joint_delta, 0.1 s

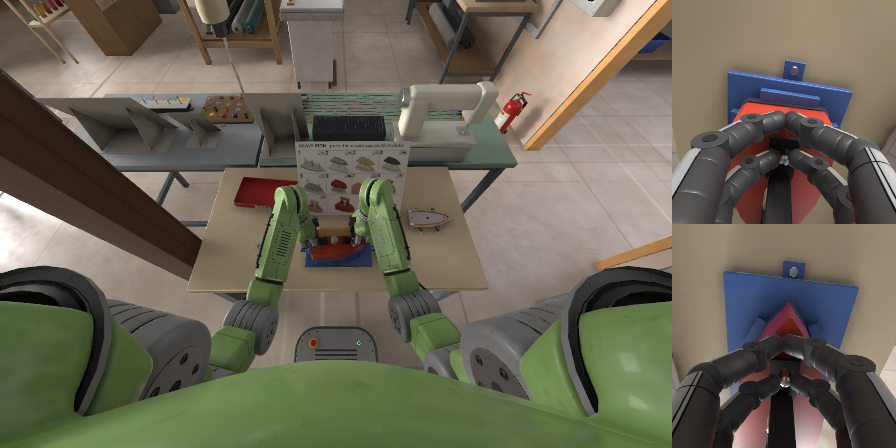R joints -13 -7 36 79 135 138 -45, 459 -78 90, -2 11 -99, -99 -14 1, 0, tips 18 -7 146, 18 5 146, -18 12 147, -18 -10 146. L joints -12 -17 48 76 139 130 -25, 448 90 90, 2 -11 -99, 99 15 0, 0, tips 18 6 145, 18 -5 145, -18 -10 146, -18 11 147. Torso joints 840. Base. Head 0 60. Camera 99 1 820, 50 0 -87, 0 -100 0

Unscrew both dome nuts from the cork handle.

R496522542412486509199500t500502499i500497498m500492497r500504499 L479492456569485491817500t500501500i500500499m500505498r500493498 B500500500 E500499
